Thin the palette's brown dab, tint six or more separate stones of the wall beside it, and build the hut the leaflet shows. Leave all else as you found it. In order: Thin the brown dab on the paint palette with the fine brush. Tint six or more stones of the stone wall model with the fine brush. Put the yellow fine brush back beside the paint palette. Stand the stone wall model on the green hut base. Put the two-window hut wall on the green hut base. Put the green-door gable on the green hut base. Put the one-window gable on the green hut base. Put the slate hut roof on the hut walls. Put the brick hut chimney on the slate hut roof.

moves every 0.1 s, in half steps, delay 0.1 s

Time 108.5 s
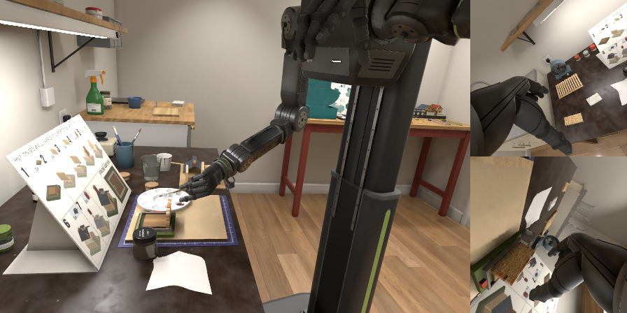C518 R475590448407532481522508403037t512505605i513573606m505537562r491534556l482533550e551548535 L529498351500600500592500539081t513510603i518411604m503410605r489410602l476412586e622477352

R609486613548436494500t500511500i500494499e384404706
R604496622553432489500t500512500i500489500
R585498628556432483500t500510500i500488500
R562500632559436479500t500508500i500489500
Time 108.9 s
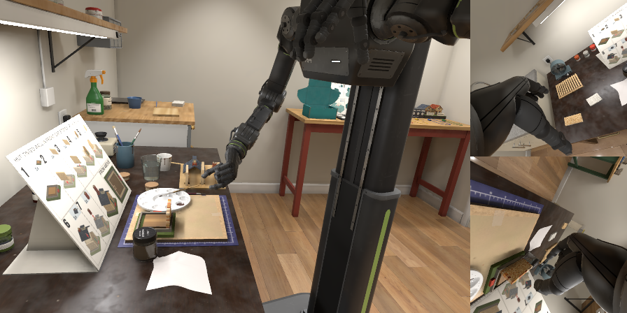C518 R491588464419543460554530422020t512518605i513563605m505537563r491534556l482533550e532532565 L530498352500600500592500539081t513510603i518411604m503410605r489410602l476412586e622477352

R536500639563438473500t500502499i500496499m500500499r500500499l501500500
R509500643563442470500t500499500i500499500m499500500r501500500e344330538
R480500647563448466500t500499500i500499500e377346517
R456496643562452462500t500504500i500495500m500500499r500500499
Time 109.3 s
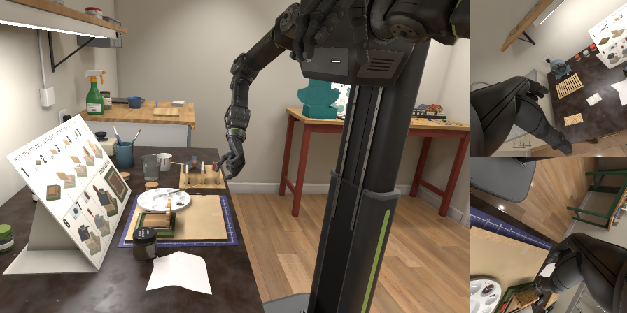C518 R496589485441567456580542457016t512520604i513559605m505537562r492534556l482533550e507507573 L529498352500600500592500539081t513510603i518411604m503410605r489410602l476412586e622477352

R432492637561454456500t500503500i500497500m501500500r499500500
R415490630559456452500t500504499i500497499
R397488624557460449500t500500501i499500500m500500501
R385488618554464448500t500502500i500497500m499500500
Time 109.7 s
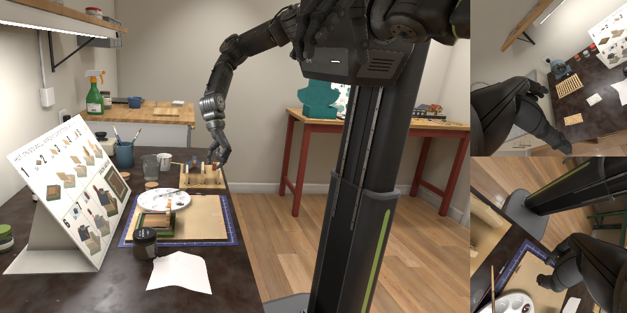C518 R486590504464588469593534487010t512524604i513555605m506537562r491534555l482533550e500497573 L529498352500600500592500539081t513510603i518411604m503410605r489410602l476412586e622477352

R381490610551470450500t501506499i501493499m500500498r500500498l500500498e434510423
R384496599547476456500t500499500i500501500m500500501r501500500l500500501e427510405
R408518575537482466500m500500501l500500501e429514395
R434542551527488478500r500500501e443524396
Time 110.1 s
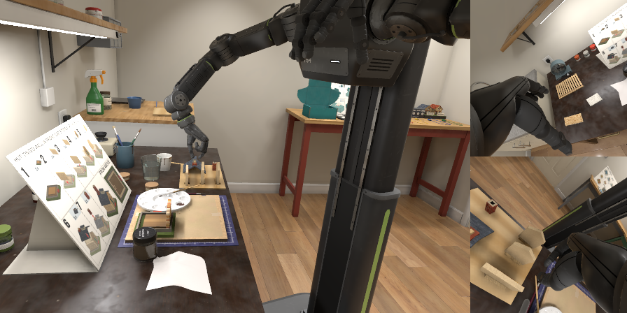C518 R468590523495600493599506510009t513524604i513554605m505537562r492534555l482533550e488497559 L529498352500600500592500539081t513510603i518411604m503410605r489410602l476412586e622477352

R461554529517494489500e460528412
R479554515e475526432
R487538506
hold
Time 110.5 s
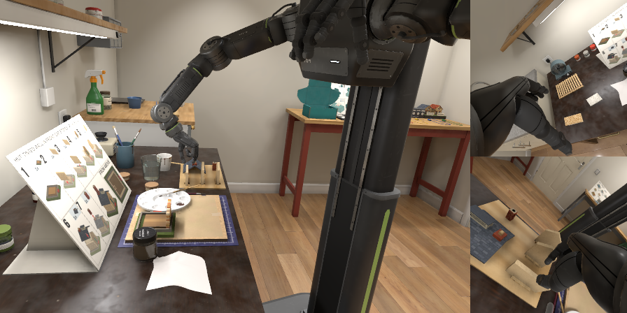C518 R464599527501600500599499513011t512522605i513556605m505537563r492534555l482533550e483502548 L529498352500600500592500539081t513510603i518411604m503410605r489410602l476412586e622478352

hold
hold
hold
hold
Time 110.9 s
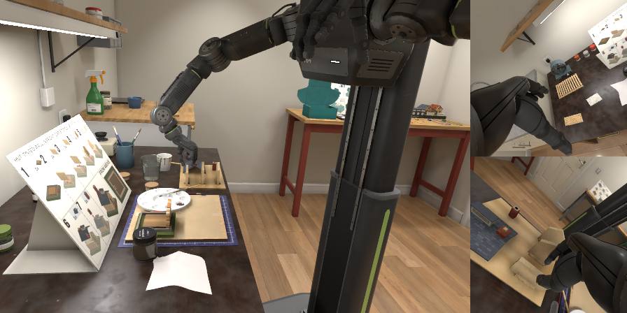C518 R463600527500600500599500513011t512522605i513556605m505537563r491534555l482533550e483502546 L529498352500600500592500539081t513510603i518411604m503410605r489410602l476412586e622478352

R501512502
R501526502500498500500
R501536502
R501536502
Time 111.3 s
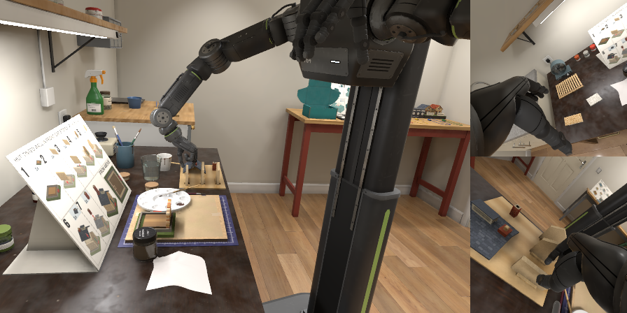C518 R463603527500600500599500514011t512522605i513556605m505537563r491534555l482533550e483505544 L529498352500600500592500539081t513510603i518411604m503410605r489410602l476412586e622478352

R503526501
hold
hold
Rt500503500i500499500
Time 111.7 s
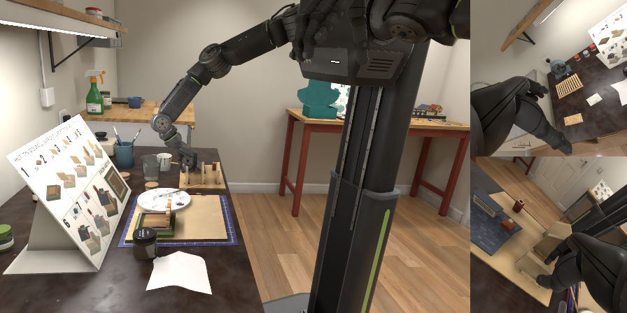C518 R463606527500600500599500514011t512522605i513556605m505537563r491534555l482533550e484507542 L529498352500600500592500539081t513510603i518411604m503410605r489410602l476412586e622478352

Rt500506500i500496500
hold
Rt500505500i500496500
Rt500505500i500496500
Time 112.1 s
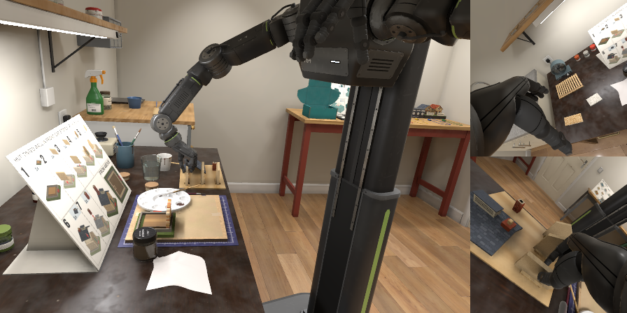C518 R463606527500600500599500514003t512528605i513552605m505537563r492534555l482533550e484507542 L529498352500600500592500539081t513510603i518411604m503410605r489410602l476412586e622478352

Rt500505500i500496500
Rt500505500i500496500
Rt500502500i500499500
Rt501506498i501495498m500500498r500500499l500500499
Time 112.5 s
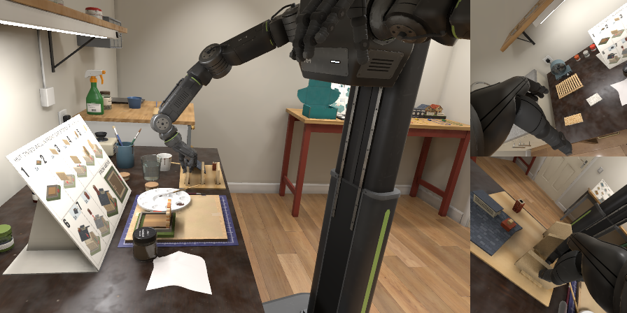C518 R463606527500600500599500514000t512531605i513550606m505537563r492534555l482533550e484507542 L529498352500600500592500539081t513510603i518411604m503410605r489410602l476412586e622478352

Ri501494498m500500497r500500497l501500498
Rt500508498i501492498
Rm500500497l501500498
Rr500500498l500500498
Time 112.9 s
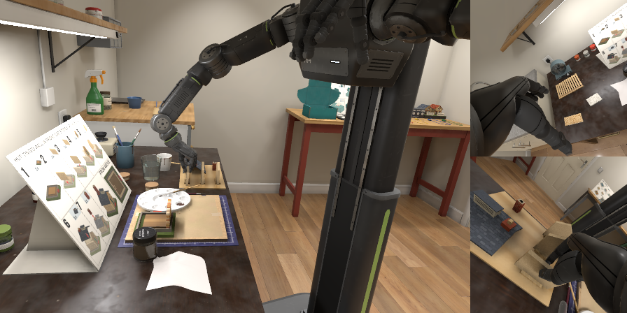C518 R463606527500600500599500514000t512532605i513549606m505537559r492534553l483533548e484507542 L529498352500600500592500539081t513510603i518411604m503410605r489410602l476412586e622478352

Ri501493498m500500497r500500498l500500498
hold
hold
hold
